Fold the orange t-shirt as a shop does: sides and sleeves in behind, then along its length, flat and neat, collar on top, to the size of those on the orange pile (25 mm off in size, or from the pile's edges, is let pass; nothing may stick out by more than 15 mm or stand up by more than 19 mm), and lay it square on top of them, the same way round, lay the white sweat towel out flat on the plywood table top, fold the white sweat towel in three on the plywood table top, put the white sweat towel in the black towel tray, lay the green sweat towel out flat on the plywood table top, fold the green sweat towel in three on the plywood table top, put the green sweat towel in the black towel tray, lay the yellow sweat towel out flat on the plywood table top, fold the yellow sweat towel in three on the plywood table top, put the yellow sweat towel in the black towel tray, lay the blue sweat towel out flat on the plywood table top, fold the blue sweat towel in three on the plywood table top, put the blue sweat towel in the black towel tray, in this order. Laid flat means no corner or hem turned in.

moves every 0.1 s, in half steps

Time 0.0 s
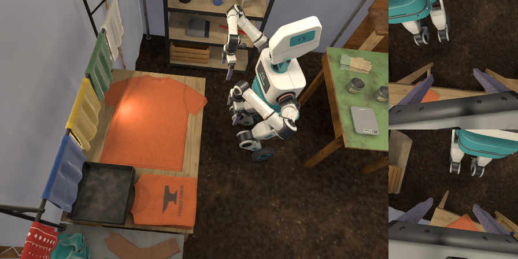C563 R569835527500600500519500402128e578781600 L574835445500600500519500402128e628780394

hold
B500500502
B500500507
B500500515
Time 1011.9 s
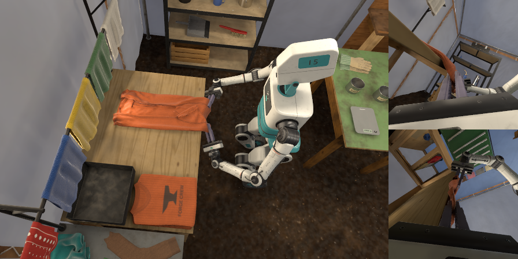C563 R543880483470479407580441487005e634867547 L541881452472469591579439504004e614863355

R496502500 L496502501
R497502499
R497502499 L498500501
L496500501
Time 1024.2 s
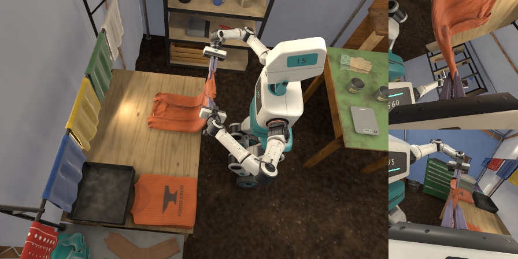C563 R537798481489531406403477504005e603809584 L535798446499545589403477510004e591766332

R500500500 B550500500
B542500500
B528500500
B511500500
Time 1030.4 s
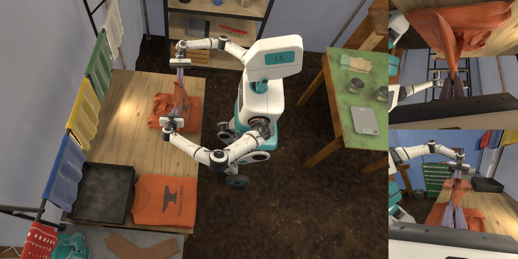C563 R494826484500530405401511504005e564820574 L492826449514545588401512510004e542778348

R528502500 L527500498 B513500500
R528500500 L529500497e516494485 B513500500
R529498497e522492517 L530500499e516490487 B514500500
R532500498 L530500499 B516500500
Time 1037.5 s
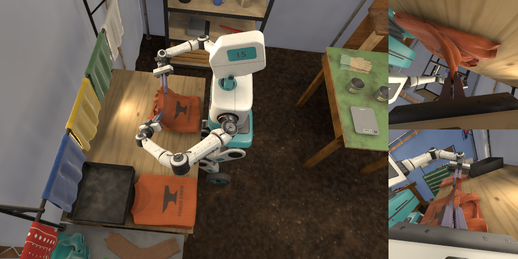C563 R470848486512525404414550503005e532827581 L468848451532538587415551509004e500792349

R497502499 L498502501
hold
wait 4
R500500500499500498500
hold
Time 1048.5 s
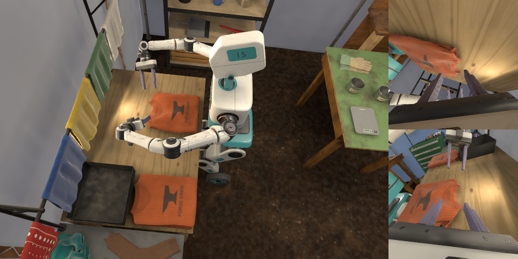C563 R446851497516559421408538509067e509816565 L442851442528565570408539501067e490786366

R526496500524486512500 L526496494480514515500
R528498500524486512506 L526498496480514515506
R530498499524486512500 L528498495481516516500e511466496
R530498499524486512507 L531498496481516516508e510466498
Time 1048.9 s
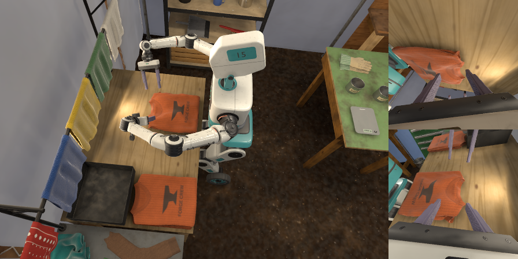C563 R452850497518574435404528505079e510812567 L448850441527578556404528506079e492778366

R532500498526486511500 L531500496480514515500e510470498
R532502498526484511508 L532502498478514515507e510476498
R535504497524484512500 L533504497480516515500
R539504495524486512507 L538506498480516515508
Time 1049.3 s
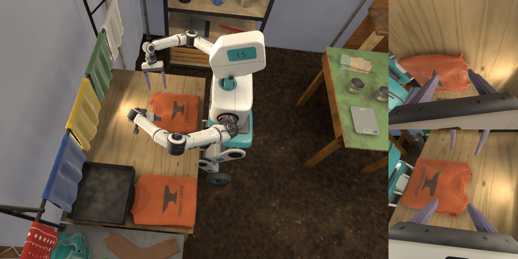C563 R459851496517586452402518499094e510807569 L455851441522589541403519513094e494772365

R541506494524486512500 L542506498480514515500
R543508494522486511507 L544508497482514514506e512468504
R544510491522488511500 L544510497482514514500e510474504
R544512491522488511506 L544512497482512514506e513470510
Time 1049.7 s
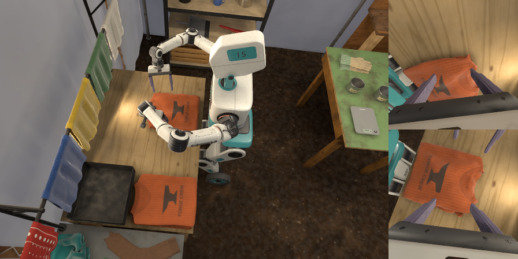C563 R468852495512594469401510492108e510804569 L464853440516596525403510522108e497764366

R545512493521488509500 L544512497484512513500e513466516
R543512494519488510505 L543512495485512510506
R542512492518488508500 L543512495485510510500
R542512492518490508505 L542512498485510510504
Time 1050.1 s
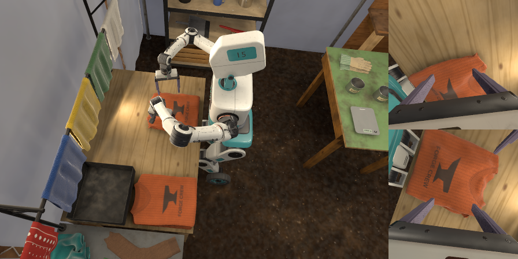C563 R478855493507599485401504484119e509803568 L474855439508599512404504529120e500757370

R539510491516492507500 L540512497487510510500
R536512492514492507504 L538512498489510509504
R534512493513492506500 L533512497488508507500
R530510494513492506500 L530510499490506506500
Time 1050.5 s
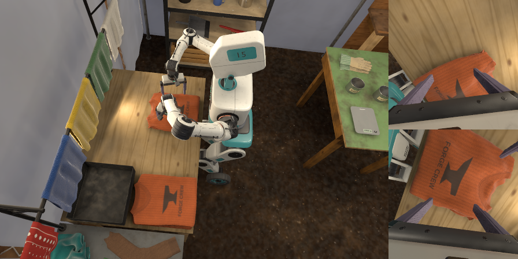C563 R486858491501600496402501478128e506802565 L482858439501600502406500535128e502751376

R518506497 L519506499495504504500
hold
hold
hold
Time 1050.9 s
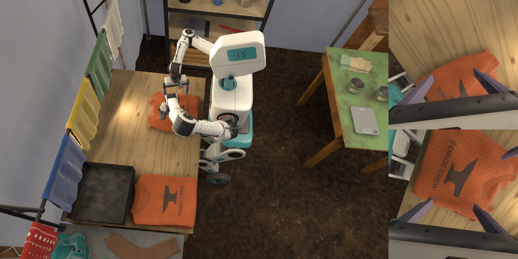C563 R488858491500600500403500476128e505801564 L485859439499600500407499537128e502750378

hold
hold
R500508500 L499508503
R500518500 L499516503
R500524500 L501522504
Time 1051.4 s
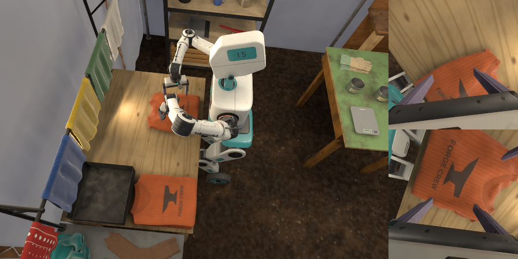C563 R488860491500600500403500476128e505802564 L484861439500600500407499537128e501751379

R500526500 L501526504
R501528502 L500528506
R500532500 L500530504
R500530500 L500530504499500498500
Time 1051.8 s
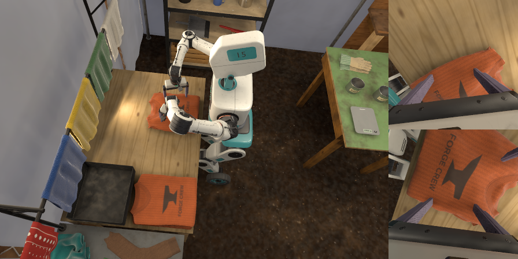C563 R488866491500600500403500476128e506806564 L485867440500600500407500537128e499753382

R500528500 L500528504
R501524502 L500522504
R500520500 L501518504
L501510502
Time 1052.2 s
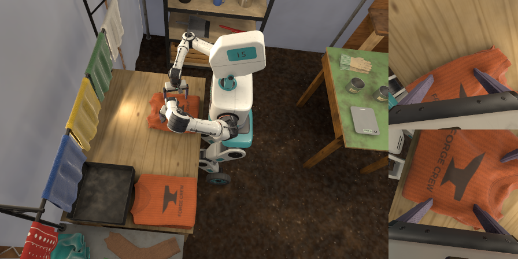C563 R488872491500600500403500476128e506808564 L485872441501600500407501537128e496755385

R500504500
hold
R500502500502498499500
hold
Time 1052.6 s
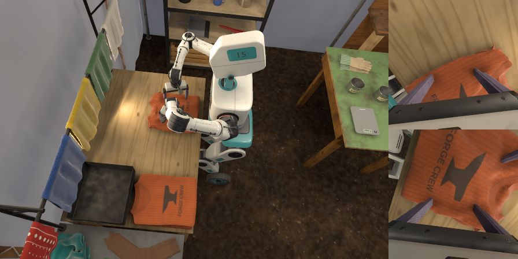C563 R488872491500600500403500475128e506808564 L485872441500600500407500537128e496756385

R500500500500500500500
hold
hold
R500502500 L500502500
hold
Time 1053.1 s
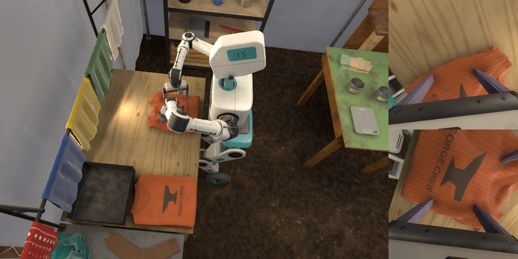C563 R488872491500600500403500476128e506808564 L485872441500600500407500537128e496756385

L500504500
R500504500
hold
L500502500
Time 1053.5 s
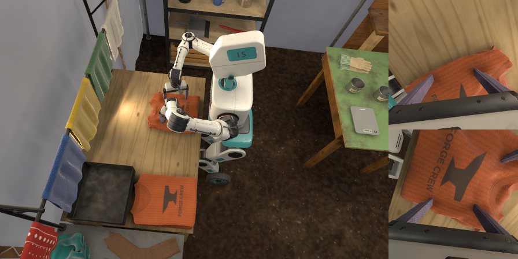C563 R488873491500600500403500476128e506809564 L485872441500600500407500537128e496756385

L500504500
hold
R500502500 L500504500
hold
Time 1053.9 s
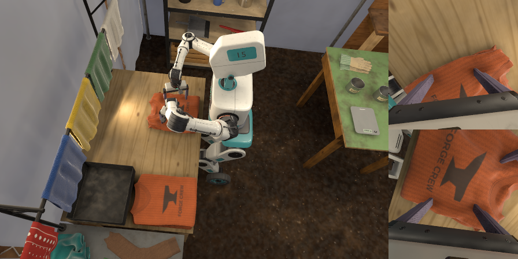C563 R488873491500600500403500476128e506809564 L485873441500600500407500537128e496756386

R501504493 L499502492
R501504480 L498502479
R499502470 L499502470
R499500466 L499502466
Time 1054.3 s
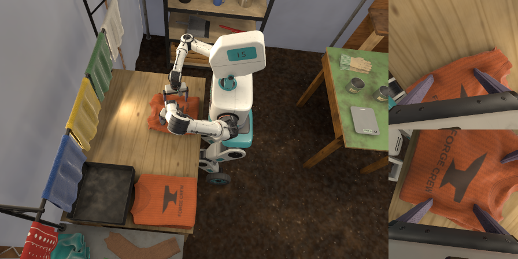C563 R488873487500600500403500476128e504809561 L484873438500600500407500537128e496756382

R499502466 L499504466
R497502467 L499504466
R498502468 L499504466
R500502468 L499504466
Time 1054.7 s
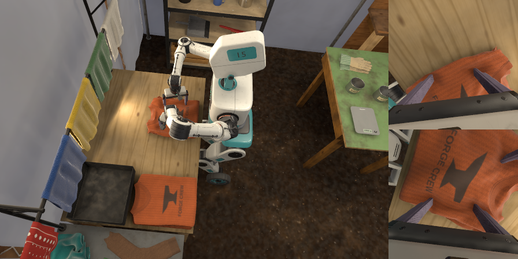C563 R488873480500600500403500476128e500810554 L484874429500600500407500537128e498756376

R500504468 L499504466
R499504466 L499504466
R497502467 L497504467
R498502468 L499504466
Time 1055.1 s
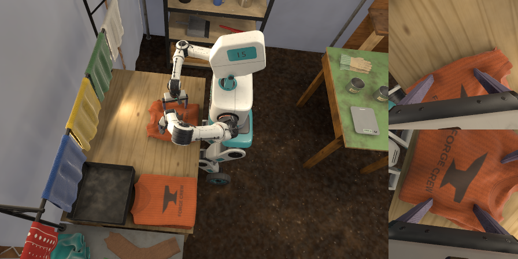C563 R488873472500600500403500476128e497811547 L484874423500600501407500537128e501756370

R498502468 L499504466
R499504466 L499504466
R499504466 L499504466
R500502468 L498504464
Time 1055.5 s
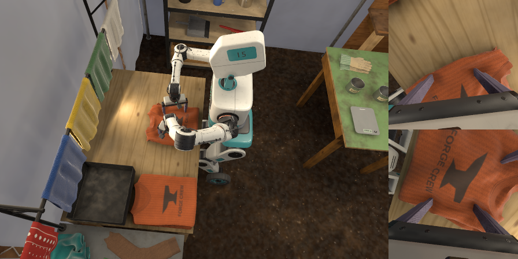C563 R488874465500600500403500476128e495811541 L484874416500600501407500537128e504756364

R498502468 L498504464
R497504467 L498504464
R499504466 L499504466
R500502468 L499504466
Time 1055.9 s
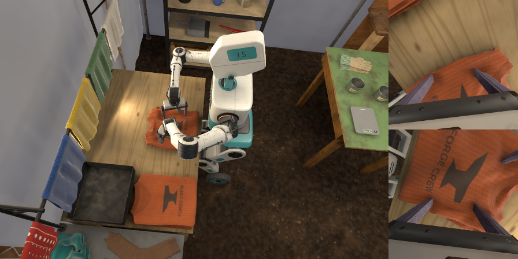C563 R487874458500600500403500476128e493811534 L483874409500600501407500537128e507760355

R500502468 L498506464
R499504466 L498506464
R499504466 L500504463497500499500
R498504468 L500504463
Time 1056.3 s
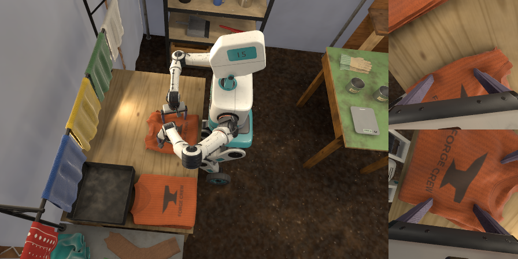C563 R487874451500600500403500476128e492812527 L483874402500600501407500538128e512765347

R498504468 L498506464
R499504466 L498504464
R499504466 L498504464
R500504468 L498506464
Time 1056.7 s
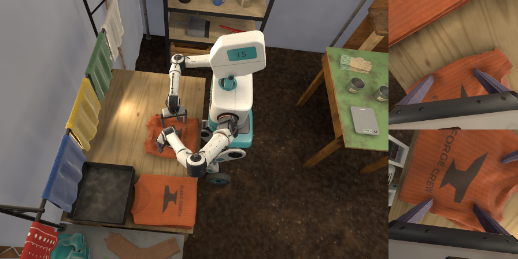C563 R487874444500600500403500476128e492812520 L483874395500600500407500538128e517770339

R498504468 L498504464
R497504467 L498504464
R499504466 L496504463
R499504466 L498504462
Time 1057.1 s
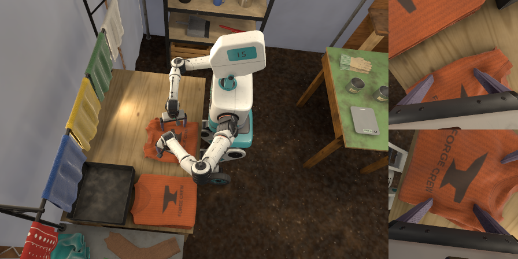C563 R487874437500600500403500476128e492812513 L483874388500600500407500538128e523775333

R499504466 L498506464
R498504468 L498506464
R498504468 L498504464
R499504466 L498504464
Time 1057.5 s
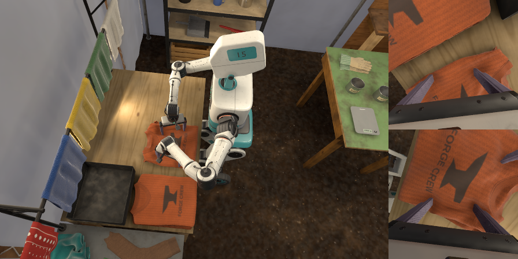C563 R486874431500600500403500476128e493811506 L483874381500600500407500538128e530780329

R500504472 L499504470
L500504483
hold
hold
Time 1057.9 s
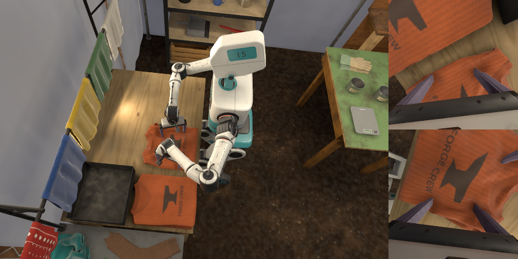C563 R486874428500600500403500476128e493811502 L482874378500600500407500538128e532783327

hold
R500494500499500498497 L499494496499500498497e501508497
R500482500499500498493 L499482496499500498493e505510496
R499470503 L499472498e504508499
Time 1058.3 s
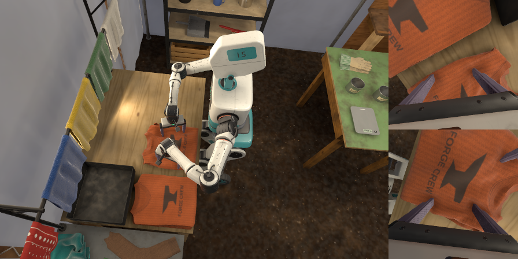C563 R487871428500600500403500476121e493811503 L482871378500600500407500538121e533784326

R500464504500500500494 L498464501498500501496e504508499
R499460503500500500496 L501460502e509510494
R499458503500500500497 L500458500500500500496e504508499
R499460503 L499460498e504506499
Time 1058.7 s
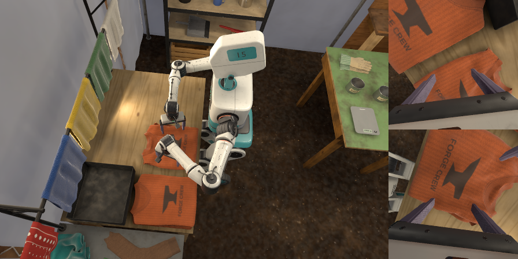C563 R486862428500600500403500476117e492806503 L482863378500600500407500538113e535786325

R499462503502500499493 L500462500499498498497e498504501
R501468502e499476498 L498468501e496502501
R501474502e499476503 L500474500
R501484502e499482503 L500484500
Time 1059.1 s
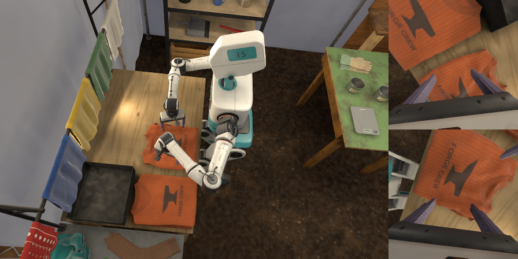C563 R486856429500600500403500476110e492801503 L482856378500600499407501537110e535786325

hold
hold
hold
R502496514500494500497 L493494514498506501497
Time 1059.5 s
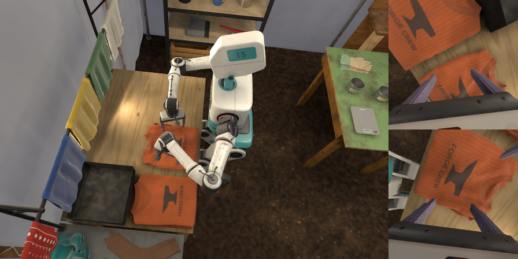C563 R487856429500600500403500475110e492800503 L482856378501600499407501537110e535787325

R504490531500488500500 L487488527499514503500
R506486541497484499500e491484542 L485484536499516503500
R506484543499482498494 L483482539497518503492
R507484545500482500500e496478545 L480480542497520503500
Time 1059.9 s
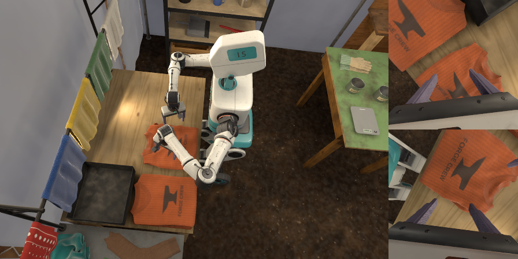C563 R488852438500600500407500464101e491798511 L479852386498600497413500549100e528781329

R508482546500480500496e498478544 L480480547497520503496
R509480548500478500500e500484548 L479478549497520503500
R508480551502478499495e502484547 L478478552497522503496
R508482553502476499500e504480552 L475478555497524503500
